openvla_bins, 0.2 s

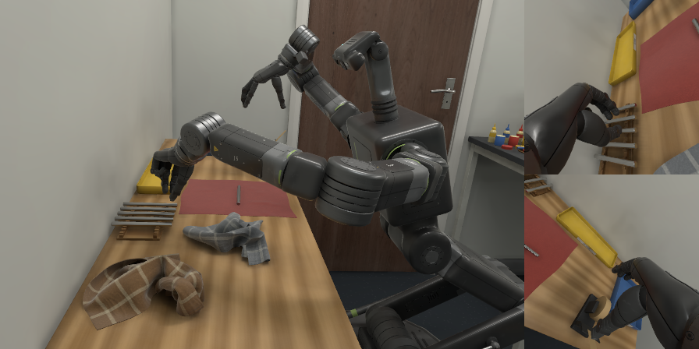R 7 -218 1309, -7 88 48, -99 -3 -10, 96, tips 15 -12 123, 21 106 124, 4 106 125, -13 107 122, -28 104 102. L -210 39 974, -33 87 38, 45 49 -74, 15, tips 15 -31 125, 24 -62 126, 7 -62 126, -10 -40 66, -21 -39 60. Base. Camera 1231, 6 -95 -32

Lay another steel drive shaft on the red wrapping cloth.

128 128 128 128 128 128 255 128 128 128 128 128 128 128 128 128 128 128 128 128 128 128 116 136 115 128 151 136 41 128 128 128 128 128 128 128 128 128 128 128 128 128 128 128 128 128 128
